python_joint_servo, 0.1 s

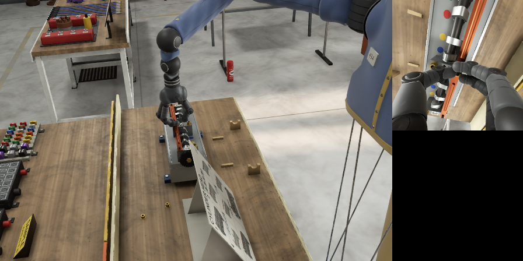R joints 98 56 -112 100 -74 1 122, 744 -436 175, 0 0 -100, 98 19 0, 0, tips 0 -13 160, 15 -1 155, -15 14 161. Torso joints 839. Base. Camera 873 1090 1081, -12 -84 -52, -98 17 -5
arm.servo_j([1.705, 0.971, -1.959, 1.742, -1.290, 0.018, 2.138])
arm.gripper.move(0.000)
arm.move_thumb(0.000, -0.013, 0.160)
arm.move_index(0.015, -0.001, 0.155)
arm.move_middle(-0.015, 0.014, 0.161)
torso.move(0.839)
base.move(0.000, 0.000, 0.000)

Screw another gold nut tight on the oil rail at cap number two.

arm.servo_j([1.693, 0.961, -1.977, 1.730, -1.263, 0.010, 2.230])
arm.move_thumb(0.000, 0.004, 0.148)
arm.move_index(0.015, -0.003, 0.153)
arm.move_middle(-0.015, -0.005, 0.151)
torso.move(0.854)
